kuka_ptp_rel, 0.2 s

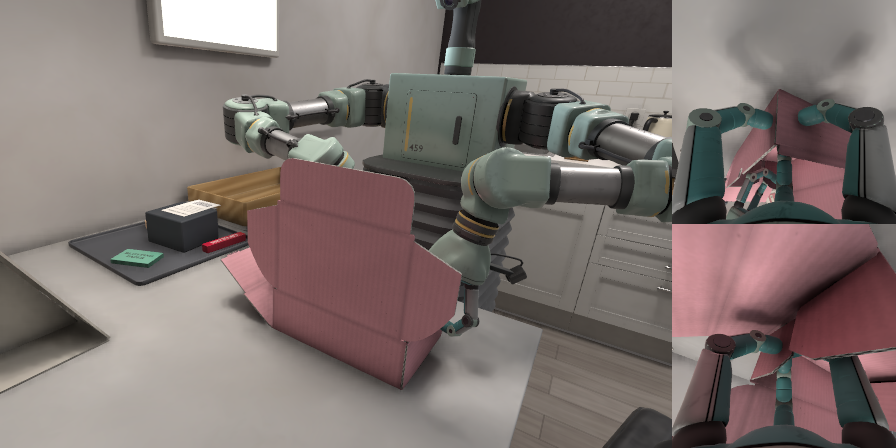R joints 85 20 -98 104 -149 89 141, 548 -16 33, 42 10 -90, -23 97 0, 1, tips 0 -11 132, 3 5 132, -7 4 132. L joints 81 51 -91 121 -128 85 110, 449 185 36, 15 -21 -97, 45 89 -13, 26, tips 0 25 130, 17 -12 129, -15 -8 127. Torso joints 326. Base. Camera 978 379 381, -76 -56 -34, -61 79 5

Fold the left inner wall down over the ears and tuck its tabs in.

R: PTP_REL {A1 0.01, A2 -0.09, A3 -0.01, A4 -0.07, A5 0.01, A6 0.03, A7 -0.01}
R: GRIP(8.3)
L: PTP_REL {A1 0.58, A2 -0.71, A3 -1.27, A4 0.69, A5 -2.57, A6 1.59, A7 1.13}
L: GRIP(10.6)
L: SET_thumb({thumb_x 0.0, thumb_y -1.9, thumb_z -0.6})
L: SET_index({index_x -0.6, index_y 1.2, index_z 0.2})
L: SET_middle({middle_x -0.4, middle_y -0.3, middle_z 1.2})
